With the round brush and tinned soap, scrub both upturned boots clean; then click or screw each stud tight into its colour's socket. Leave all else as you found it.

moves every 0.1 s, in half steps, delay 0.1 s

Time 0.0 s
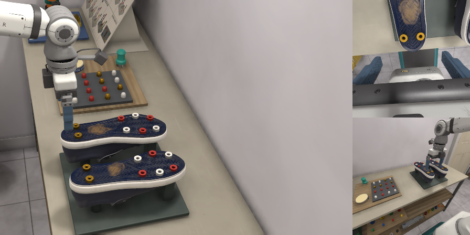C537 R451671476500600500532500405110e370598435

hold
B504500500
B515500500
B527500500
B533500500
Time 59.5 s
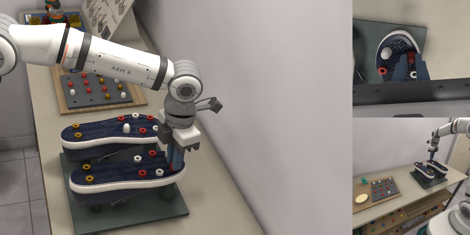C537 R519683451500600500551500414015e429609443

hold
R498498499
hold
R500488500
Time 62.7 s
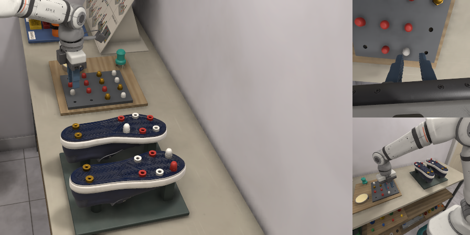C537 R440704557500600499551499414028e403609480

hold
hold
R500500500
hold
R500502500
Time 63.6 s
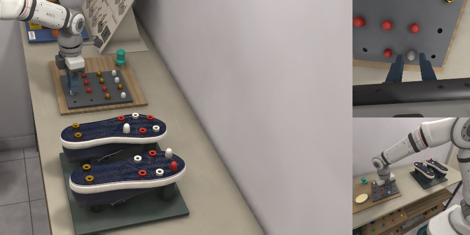C537 R439710558500600499551500414028e404610483

R500510500
hold
hold
R500500500
hold
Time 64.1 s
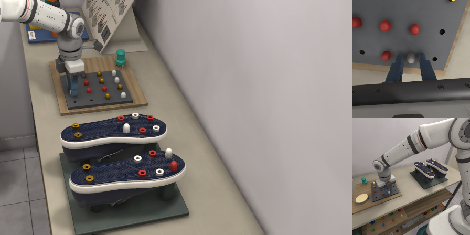C537 R439712558500600500551500414028e404611484

R500500500501500498472
hold
hold
hold
hold
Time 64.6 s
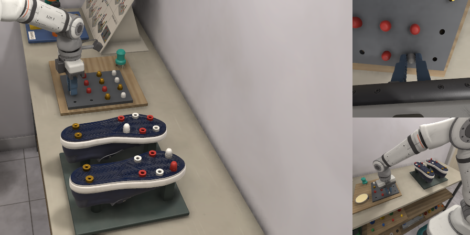C537 R439712558500600500551500414014e404611484

hold
R500490500
R500474500
R508454488
R521438466
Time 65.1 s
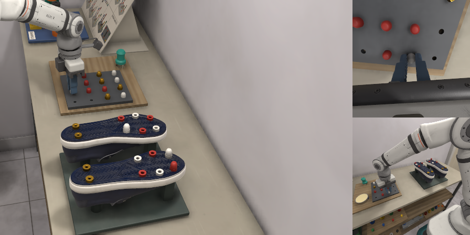C537 R439710558501600500551500414014e404610483

R537432443
R549436424
R556444414
R558448408
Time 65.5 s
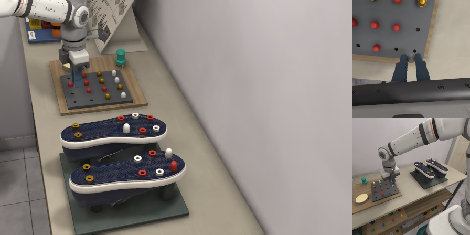C537 R445698548500600501551500414014e402606473

R558448408
R558448408
R559446411
R558446410
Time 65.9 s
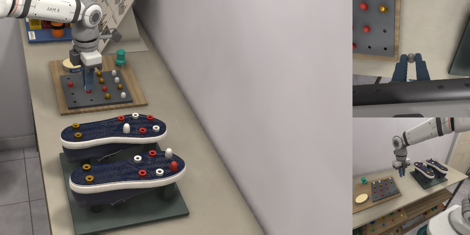C537 R457687530500600501551501414014e401602461

R558448408
R558450408
R561458408497500501500
R563470404
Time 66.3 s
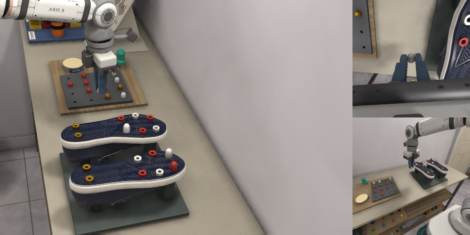C537 R469677511500600501551501414014e399600453

R565484400
R565496400
R565502400
R566504399
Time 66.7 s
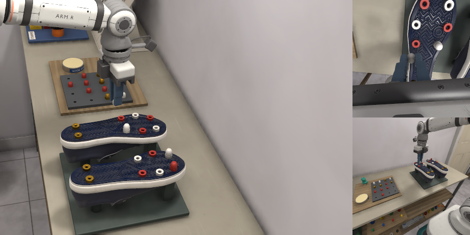C537 R482672492500600500551501414014e401600449

R566502399
R566502399
R565502400
R565504400
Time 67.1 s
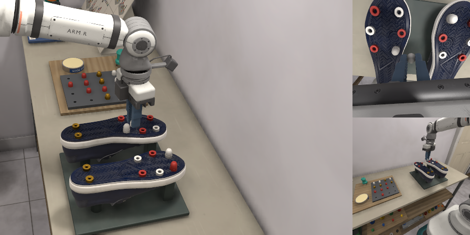C537 R495673471500600500551501414014e407601446

R563504404
R559504411
R546506429
R529512454
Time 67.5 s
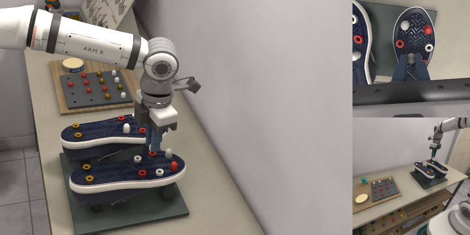C537 R507673452500600500551501414014e416603442

R513512478
R504508491
hold
hold
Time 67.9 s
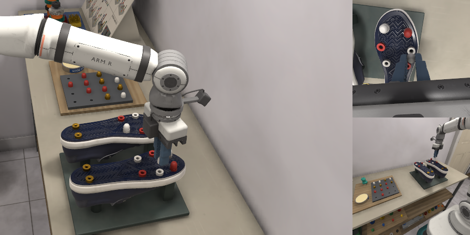C537 R511676445500600500551500414014e420605441

hold
R499512502
R499524502
R500528500
R500522500
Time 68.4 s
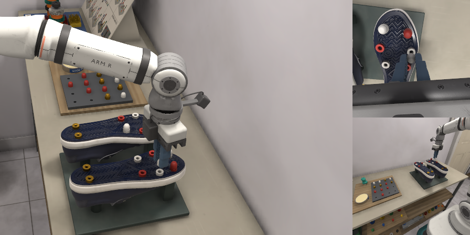C537 R511678446500600500551500414014e420605441

R500516500
R500514500
R500516500
R500522500
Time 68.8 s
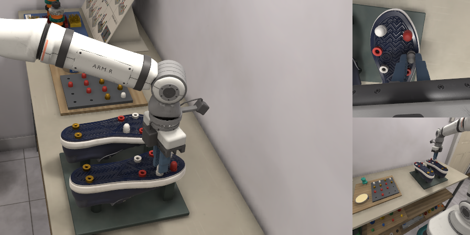C537 R511681445500600500551500414014e420605441

R500522500
R502528501
R502530501
R502526501
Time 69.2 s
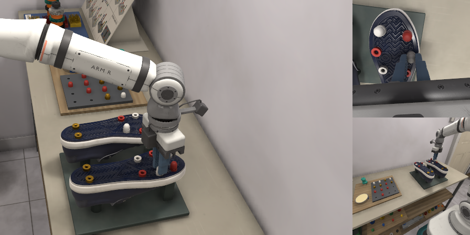C537 R511682445501600500551499414014e420605441

R502514501
R502500501
R500498500
R500496500
